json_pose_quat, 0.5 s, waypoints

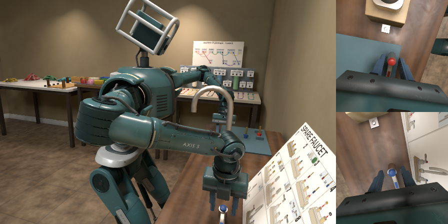R 406 -325 39, 1 22 -98, 100 -4 0, 46. L 360 215 45, 1 -22 -98, -100 3 -2, 37. Base. Camera 413 -899 458, -28 92 -26, 95 30 3
{"right": {"position": [0.406, -0.325, 0.039], "rotation": [0.076, -0.715, -0.690, -0.081], "gripper": 0.046}, "left": {"position": [0.360, 0.215, 0.045], "rotation": [0.074, 0.690, -0.715, 0.082], "gripper": 0.037}, "base": [0.000, 0.000, 0.000]}

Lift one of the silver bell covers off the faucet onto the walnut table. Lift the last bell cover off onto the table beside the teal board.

{"right": {"position": [0.401, -0.265, 0.122], "rotation": [0.052, -0.798, -0.598, -0.053], "gripper": 0.068}, "left": {"position": [0.369, 0.178, 0.129], "rotation": [0.050, 0.599, -0.798, 0.057], "gripper": 0.068}}
